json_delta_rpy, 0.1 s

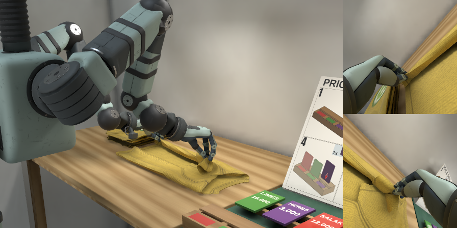R 490 -132 54, 34 -9 -94, 90 -26 35, 0, tips 12 35 105, 19 43 106, 3 45 106, -11 38 102. L 548 162 35, 54 0 -84, -84 2 -54, 0, tips 14 -34 104, 19 -43 106, 3 -39 105, -11 -38 102. Base. Camera -318 -1037 465, 59 77 -23, 78 -62 -5

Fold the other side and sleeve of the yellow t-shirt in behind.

{"right": {"position": {"x": -3.3, "y": 0.1, "z": -3.4}, "rotation": {"roll": 0.0, "pitch": -0.4, "yaw": -0.7}}, "left": {"position": {"x": -0.7, "y": -0.2, "z": -1.2}, "rotation": {"roll": -0.1, "pitch": -0.5, "yaw": 0.0}}}
